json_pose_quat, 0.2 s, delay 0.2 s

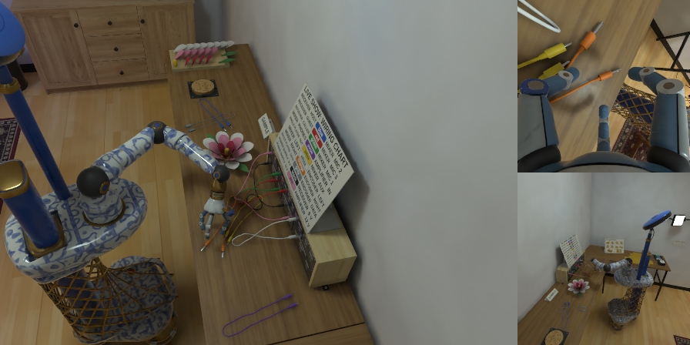R 411 -227 56, -40 -39 -83, -90 31 29, 80, tips 0 -48 147, 42 24 147, -41 24 147. Base. Camera 49 -1073 1430, 38 56 -74, 86 -51 5
{"arm": {"position": [0.411, -0.227, 0.056], "rotation": [0.291, 0.585, -0.756, 0.034], "gripper": 0.080, "thumb": [0.000, -0.048, 0.147], "index": [0.042, 0.024, 0.147], "middle": [-0.041, 0.024, 0.147]}, "base": [0.000, 0.000, 0.000]}

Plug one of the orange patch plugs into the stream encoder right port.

{"arm": {"position": [0.399, -0.234, 0.044], "rotation": [0.293, 0.515, -0.806, 0.007], "gripper": 0.043, "thumb": [0.000, -0.029, 0.132], "index": [0.024, 0.014, 0.132], "middle": [-0.023, 0.014, 0.132]}}
